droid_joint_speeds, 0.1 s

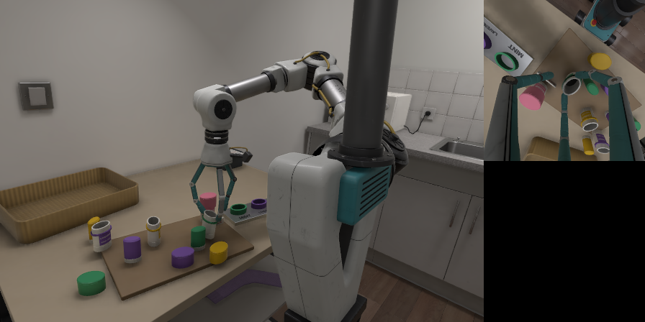R joints 128 39 -118 120 -72 75 162, 397 -100 93, 0 -3 -100, -1 100 -3, 53, tips 0 -32 199, 28 17 200, -29 17 200. Torso joints 285. Camera -140 418 497, 62 -71 -32, -74 -67 6

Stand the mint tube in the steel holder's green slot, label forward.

[-0.13, 0.60, 0.10, 0.11, 0.09, -0.27, -0.42, 0.71, 0.000, 0.000, 0.000, 0.000, 0.000, 0.000, 0.000, 0.000, 0.000, 0.000]
